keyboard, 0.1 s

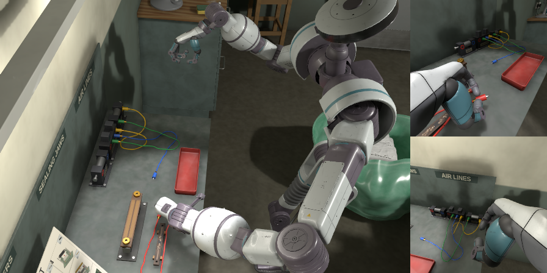R -32 1132 1669, -7 90 -44, -99 0 15, 11, tips 24 36 133, 26 81 135, 9 54 93. L -38 1413 1068, 23 90 36, 84 0 -54, 1, tips 25 -41 133, 29 -70 134, 9 -54 89. Base. Camera 1464, 4 68 73, 100 -5 0

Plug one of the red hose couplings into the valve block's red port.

L> a1 r21 s7 x1 middle 0 0 -1
